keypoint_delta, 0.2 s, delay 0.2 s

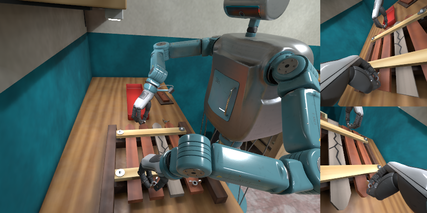R -49 439 670, 0 100 0, -67 0 -74, 8, tips 15 34 124, 21 60 126, 4 55 124. L 16 439 337, 0 100 0, 77 0 -64, 9, tips 15 -36 124, 21 -61 125, 4 -58 124. Base. Camera 520, 4 47 88, 100 -8 0

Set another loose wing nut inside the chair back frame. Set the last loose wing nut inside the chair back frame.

R502516500492500496503500508t502510497i499491497m500500500 L501516500493501505508501495t502493498i500506498m500500499 B500500500
